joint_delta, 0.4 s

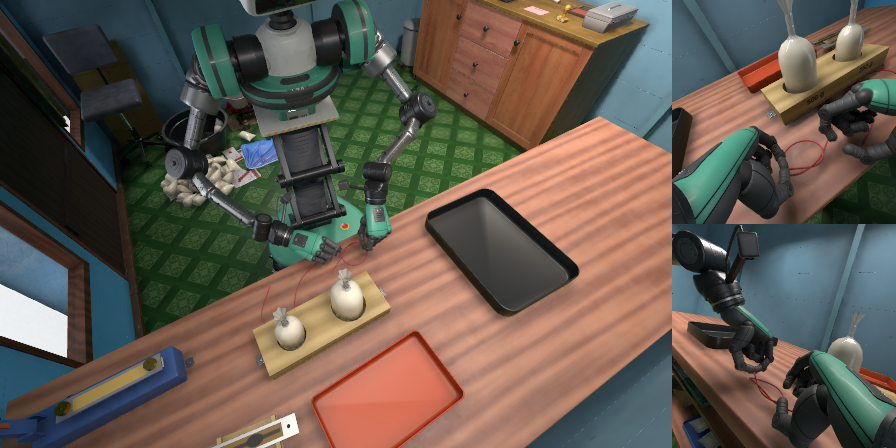R joints 32 38 -47 91 109 -21 -44, 532 -30 35, 14 66 -74, 72 45 53, 4, tips 17 33 107, 18 61 108, 6 43 74, -10 40 66, -21 39 60. L joints 45 35 -55 101 33 -63 61, 531 54 26, -8 -31 -95, -100 0 8, 0, tips 18 -41 107, 20 -51 109, 7 -45 63, -10 -43 56, -22 -42 51. Torso joints 236. Base. Camera 1000 -140 796, -59 15 -80, 31 95 -5

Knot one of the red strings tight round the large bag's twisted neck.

R696554312527153456956501t500500499i500500500m500500500r500500500l500500500 L435538515550407574561500t500490494i501509494m500500501r500500500l500500500 B500500500
